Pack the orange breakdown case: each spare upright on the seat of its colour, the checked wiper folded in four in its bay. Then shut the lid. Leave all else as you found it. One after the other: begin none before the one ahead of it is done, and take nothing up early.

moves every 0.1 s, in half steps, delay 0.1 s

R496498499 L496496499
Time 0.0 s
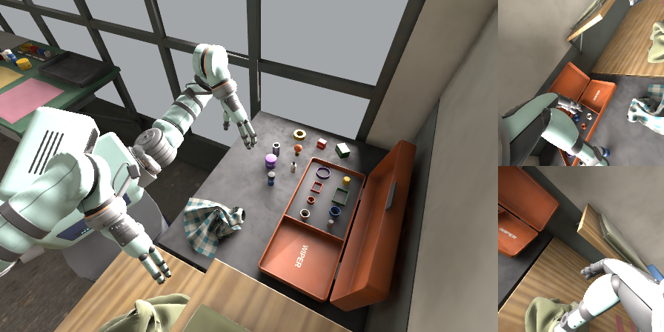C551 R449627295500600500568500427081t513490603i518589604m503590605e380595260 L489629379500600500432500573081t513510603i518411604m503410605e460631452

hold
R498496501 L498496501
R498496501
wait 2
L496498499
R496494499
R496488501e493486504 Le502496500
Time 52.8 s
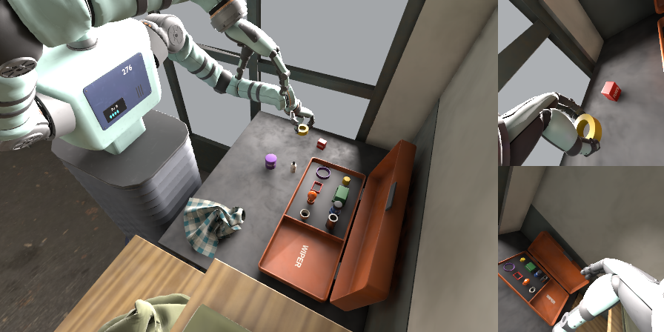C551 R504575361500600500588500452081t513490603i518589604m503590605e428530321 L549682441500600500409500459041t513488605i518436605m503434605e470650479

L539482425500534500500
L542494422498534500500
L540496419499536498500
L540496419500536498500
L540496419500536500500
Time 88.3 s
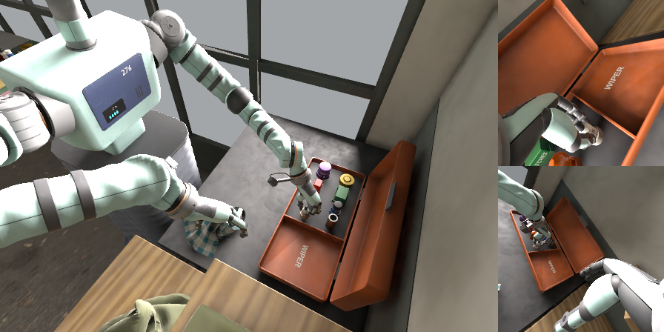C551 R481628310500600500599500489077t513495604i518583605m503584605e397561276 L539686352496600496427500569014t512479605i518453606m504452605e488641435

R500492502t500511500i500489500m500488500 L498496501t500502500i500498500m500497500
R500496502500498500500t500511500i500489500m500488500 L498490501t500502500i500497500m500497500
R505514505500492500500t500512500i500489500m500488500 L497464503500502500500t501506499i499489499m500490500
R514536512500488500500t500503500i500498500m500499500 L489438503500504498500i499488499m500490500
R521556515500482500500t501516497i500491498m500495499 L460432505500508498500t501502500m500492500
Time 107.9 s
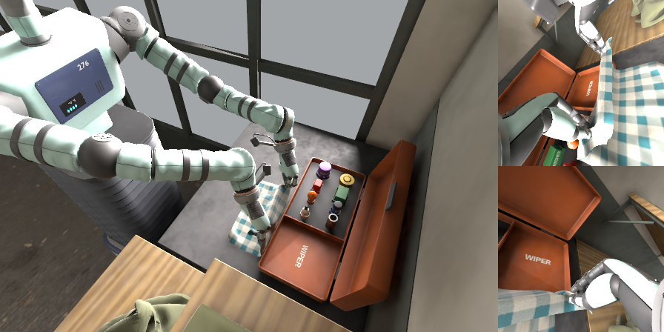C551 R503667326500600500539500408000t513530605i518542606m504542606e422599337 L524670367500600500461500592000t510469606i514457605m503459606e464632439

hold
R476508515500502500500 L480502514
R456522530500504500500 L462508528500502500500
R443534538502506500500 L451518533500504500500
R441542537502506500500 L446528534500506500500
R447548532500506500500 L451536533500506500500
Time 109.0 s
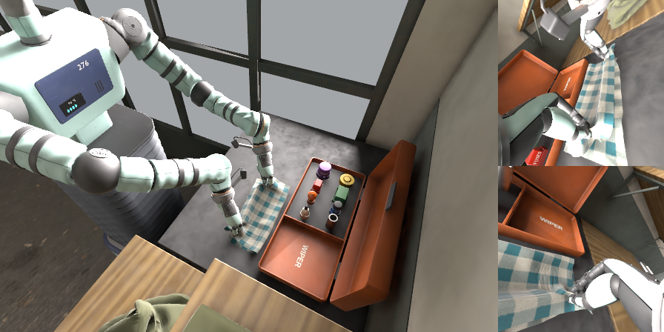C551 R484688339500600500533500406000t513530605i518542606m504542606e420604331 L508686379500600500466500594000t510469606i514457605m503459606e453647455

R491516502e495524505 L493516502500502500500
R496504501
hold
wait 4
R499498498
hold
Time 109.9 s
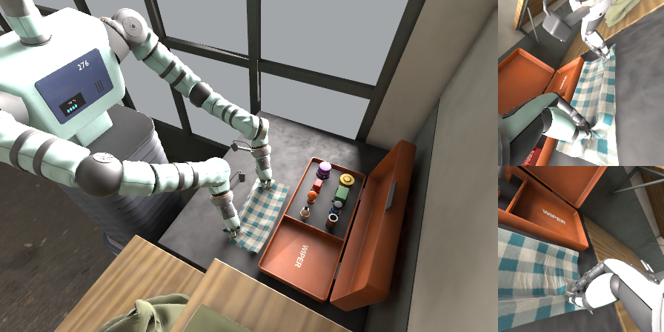C551 R483691339500600500532500405000t513530605i518542606m504542606e419608332 L507689379500600500466500594000t510469606i514457605m503459606e451648455

hold
R498496500
hold
Rt501515495i498492497m500495497 Lt504484494i502511496m500504497
Rt500503498i499503500m500506499 Lt503498498i503499500m500492500
Rt500490499i500516500m500517499 Lt503514499i503482501m500479500
Rt500485499i501521500m500521500 Lt502520499i502476500m500477500
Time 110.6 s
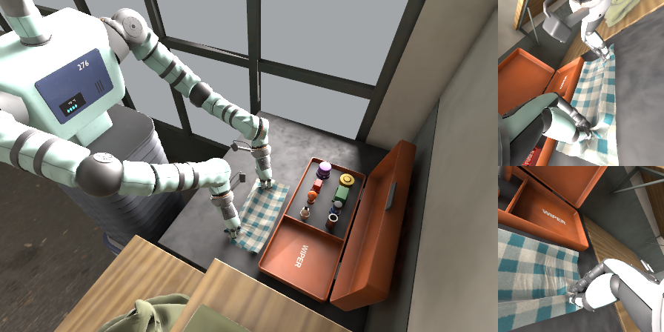C551 R483692339500600500532500405001t513530605i517543606m503545606e419609332 L507689379500600500466500594001t511469605i516457606m503455606e451648455

Rt500485500i500519499m500516500 Lt501519500i501478499m500484499
Ri500510499 Lm500491499
hold
Rt500499500 Lt500501500
hold
hold
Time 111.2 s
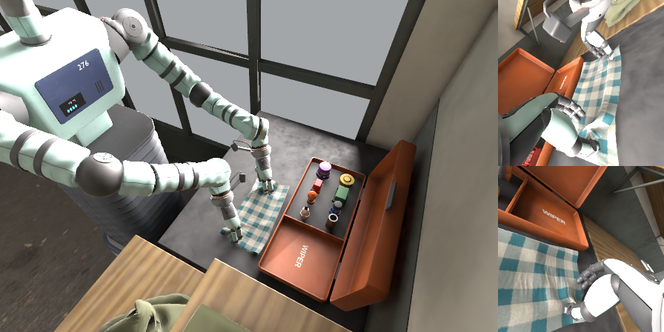C551 R483692339500600500532500405036t513515604i518564605m503564605e419609332 L507689379500600500466500594044t512489605i518432606m503433605e451648455

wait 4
R496482499 L498482500
R496460499 L496460499500502500500
R491444496 L494448492500510500500
R480438489500496500500e500436465 L492452482500520500500
R467442475500492500500e492432451 L492466473500528500500
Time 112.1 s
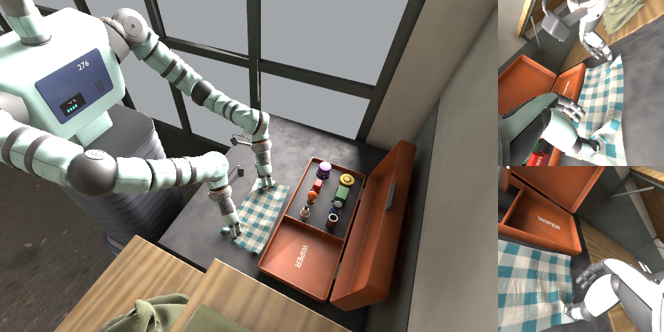C551 R482683339500600500533500406036t513515604i518564605m503564605e419602328 L506682378500600499471501596044t512489605i518432606m503433605e453647456

R451452463500488500500 L491482471502532500500
R439464456502484500500 L491492471502532500500
R429474452501482502500 L491494471500532500500
R426480449500482502500 L488494472500532500500
R426484449500480502500 L488494472500532500500
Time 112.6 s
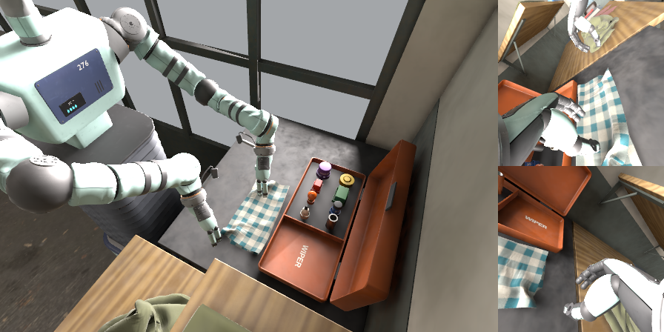C551 R468673328501600500546500411036t513515604i518564605m503564605e412586311 L504679370500600500501500600044t512489605i518432606m503433605e459641449

R428484449500480502500 L490494473500532500500
R428484449500482500500 L491494471500532500500
R429484452500482500500 L491494471500532500500
R435484455500484502500 L490496473500534500500
R447486464500486502500 L489496477500530500500
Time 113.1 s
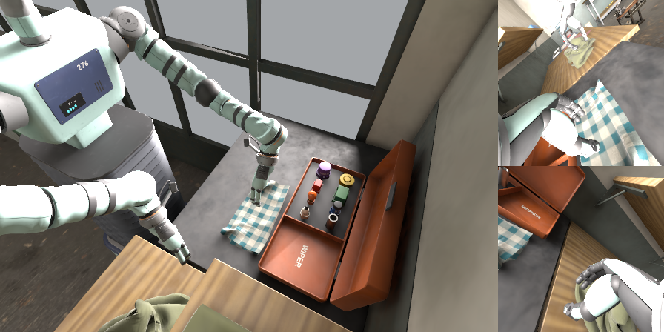C551 R448669314501600500561500421036t513515604i518564605m503564605e396577294 L502678362500600500532500595044t512489605i518432606m503433605e462634437

R463490474500490500500 L490494481500524500500
R477494486 L495494488500516500500
R489496495500498502500 L497496495
L498496501500502500500
hold
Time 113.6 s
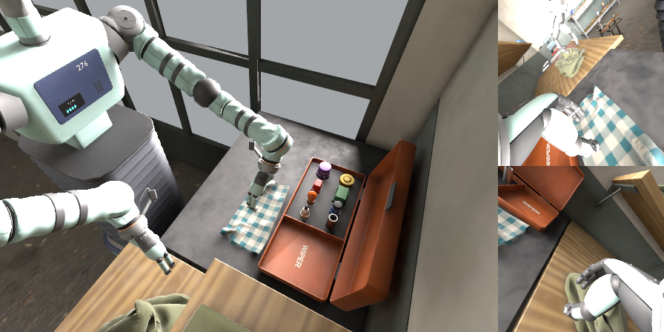C551 R441668309500600500566500425036t513515604i518564605m503564605e386574288 L501678358499600500547500588044t512489605i518432606m503433605e463627428

hold
hold
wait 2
L499496504
R501498504
hold
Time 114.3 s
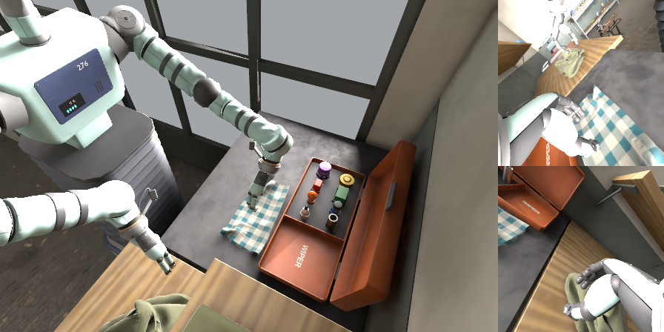C551 R441668309500600500566500425036t513515604i518564605m503564605e386574288 L501678358499600501547500588044t512489605i518432606m503433605e463626428

L497496503
R498496501
hold
L498502501t500502500i500498500m500498500
L500514500
L500528500499498498500i500499500
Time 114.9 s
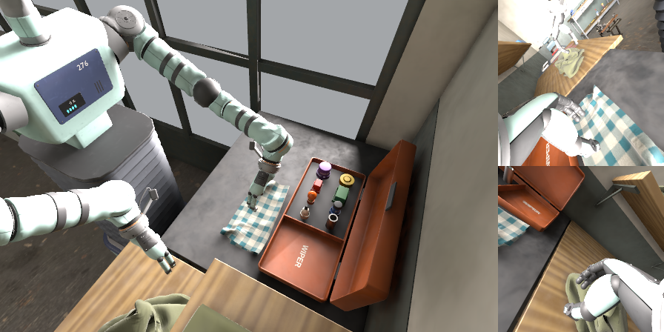C551 R441668309500600500566500425036t513515604i518564605m503564605e386574288 L501679358499600501547500588045t512489605i518432606m503432605e463626427

L499538498
L500542498
L498540501
L493528504
L492508506
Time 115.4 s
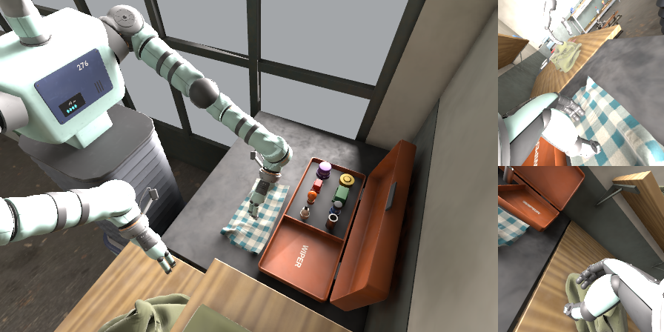C551 R441668309500600500566500425036t513515604i518564605m503564605e386574288 L502690357500600500547500588048t512491605i518431606m503431605e462621419

hold
hold
L495496505
hold
hold
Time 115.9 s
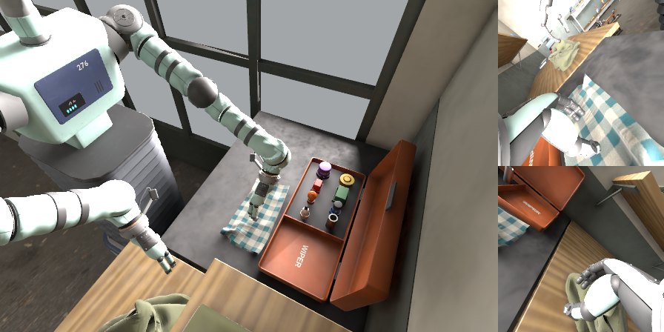C551 R441668310500600500566500425036t513515604i518564605m503564605e386574288 L502692358500600500547500588048t512491605i518431606m503431605e461619418

hold
Lt500497500i500502500m500503500
Lt500495500i500505500m500505500
Lm500505500e498510508
Lt500496500i500505500m500505500
Lt500496500i500506500m500505500
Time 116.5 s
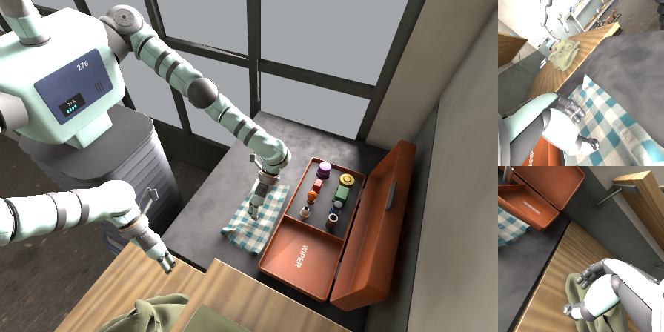C551 R441668309500600500566500425036t513515604i518564605m503564605e386574288 L501692358500600500547500588039t513487605i518435606m503436605e461620418

L495494505500498500500t500495500i500506500m500505500
L495494505t500495500i500506500m500505500
Lt500495500i500506500m500505500
Lt500495500i500506500m500505500
Lt500494500i500506500m500505500
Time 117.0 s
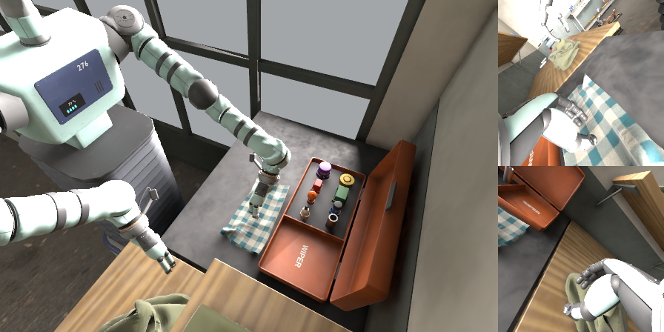C551 R441668309500600500566500425036t513515604i518564605m503564605e386574288 L501692358500600500546500589024t513480605i518444606m503444605e461622420

Lt500494500i500506500m500505500
L495494503500498500500t500494500i500506500m500505500
Lt500494500i500505500m500505500
Lt500494500m500504500
Lt500495498i500504498m500502499
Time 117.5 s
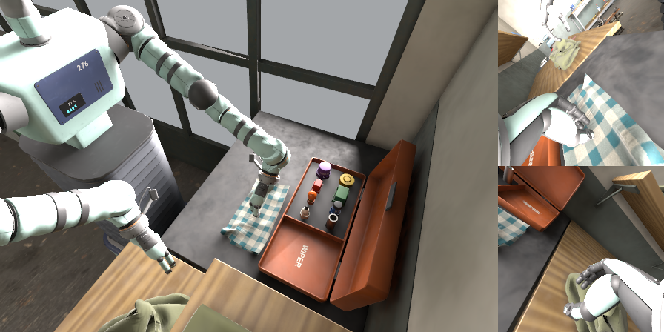C551 R441668309500600500566500425036t513515604i518564605m503564605e386574288 L501691358500600500545500589007t513471605i518452606m503451605e461623420

Lt500497500i500501500m500502500
Lt500499500i500499500m500501500
L497496505498498500500
hold
L495496505
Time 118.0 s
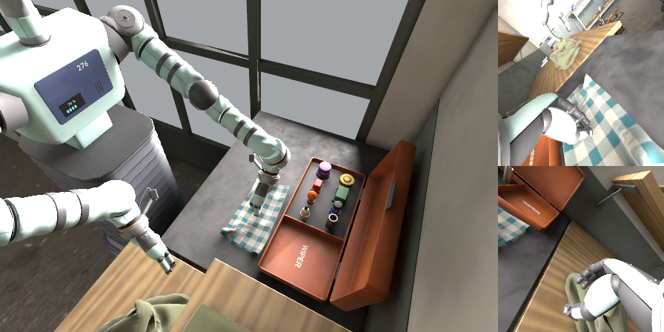C551 R441668309500600500566500425036t513515604i518564605m503564605e386574288 L502692358500600500544500590002t513468605i518453605m503453605e461624421

hold
hold
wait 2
L495494503
L493492504
hold
